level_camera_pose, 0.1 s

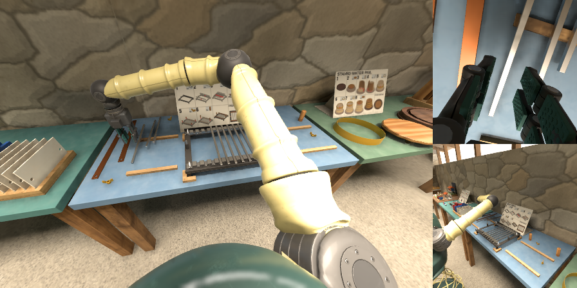R -420 434 557, -1 100 8, 99 0 17, 34. Base. Head -31 41. Camera 522, 0 65 76, 100 0 0
R395608389499600508599500517034 B500500500 E500500

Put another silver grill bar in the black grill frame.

R395610390
